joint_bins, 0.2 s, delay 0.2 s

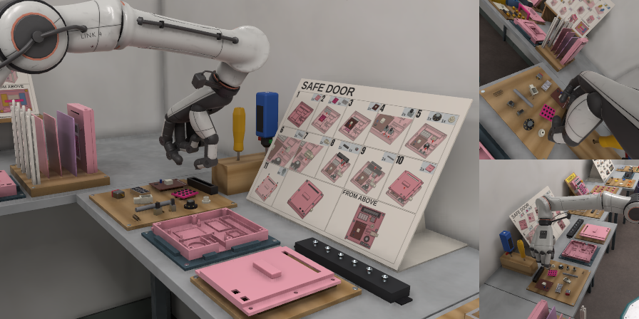R joints 51 47 52 1 109 -138, 566 -427 70, -1 1 -100, 65 76 0, 23, tips 24 35 155, 24 98 156, 9 62 106, -14 57 94, -30 56 84. Torso joints 322. Base. Camera -509 -517 362, 97 -2 -25, -2 -100 1

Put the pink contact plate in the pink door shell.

128 128 126 127 130 128 44 128 128 128 128 128 128 128 128 128 128 128 128 128 128 128 117 128 128 128
